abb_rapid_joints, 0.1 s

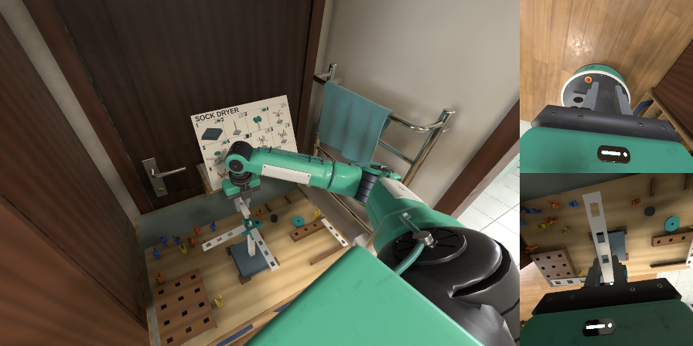R joints 44 50 -51 103 64 -96 52, 555 -313 1061, 0 2 -100, -18 -98 -2, 21. L joints -50 -4 27 98 -157 53 -123, 5 401 704, 0 0 -100, 100 3 0, 30. Torso joints 860. Base. Head -38 42. Camera 119 -52 1659, 59 -46 -66, -61 -79 0
T_ROB_R: MoveAbsJ [44.2,50.3,-51.1,103.4,64.0,-95.7,51.9], vmax, fine, tool0;
T_ROB_R: g_MoveTo 21.2;
T_ROB_L: MoveAbsJ [-50.1,-3.5,26.7,98.4,-157.0,53.1,-123.0], vmax, fine, tool0;
T_ROB_L: g_MoveTo 30.0;
Set_torso [860.0];
Set_base [0.0,0.0,0.0];
Set_head [-37.6,41.5];

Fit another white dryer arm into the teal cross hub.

T_ROB_R: MoveAbsJ [44.4,50.4,-51.7,103.4,63.8,-95.5,52.4], vmax, fine, tool0;
T_ROB_R: g_MoveTo 10.2;
Set_base [0.2,-0.1,0.0];
Set_head [-37.5,41.6];
